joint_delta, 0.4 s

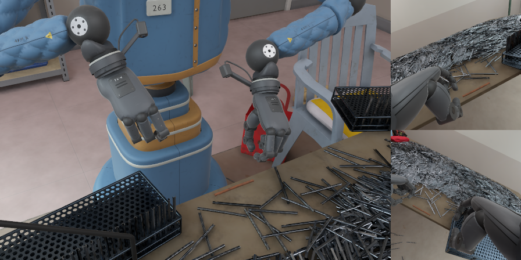R joints 41 56 -35 132 44 -79 61, 487 -218 150, 0 24 -97, 100 0 0, 7, tips 17 30 108, 25 63 109, 6 44 75, -13 40 67. L joints 81 25 -100 106 23 -63 105, 542 -1 52, 7 -30 -95, -100 3 -8, 7, tips 17 -30 107, 25 -63 109, 6 -44 75, -13 -40 67. Torso joints 260. Camera 997 -415 586, -68 39 -62, 48 88 3

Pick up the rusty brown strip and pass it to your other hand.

R499501501501500500501499t500500501i500500500m500500500r500500500 L497388480335576512447501t500500500i500500500m500500500r500500501
